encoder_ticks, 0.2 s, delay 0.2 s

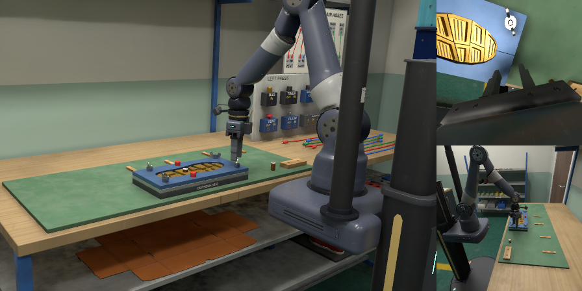R joints -9 30 107 0 43 -24, 419 57 80, 0 0 -100, 54 -84 0, 40. Torso joints 522. Base. Camera -619 991 457, 75 -62 -24, -63 -78 4
1948,2385,3265,2052,2542,1776,40,522,0,0,2048

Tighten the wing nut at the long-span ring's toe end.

1930,2337,3349,2046,2504,1683,40,522,0,0,2048
